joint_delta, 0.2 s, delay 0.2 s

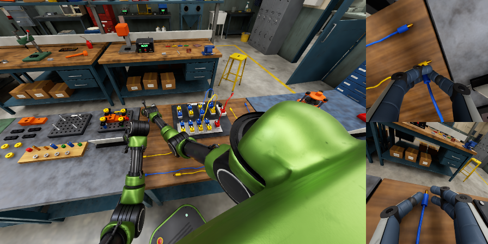R joints 2 40 48 11 -35 75, 880 -318 35, 69 -58 -44, -44 -81 38, 13, tips 0 -15 145, 12 15 146, -12 15 146. L joints -39 27 96 -39 -107 -127, 528 -55 83, -6 4 -100, 84 54 -3, 0, tips 0 9 144, 12 1 143, -12 -13 146. Torso joints 589. Base. Head -38 48. Camera 97 -49 732, 52 -41 -75, -61 -79 0

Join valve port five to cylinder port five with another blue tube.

R502506456522536476502t500498501i500500500m500501501 Lt500492497i500502499m500517492 B500500500 E501500
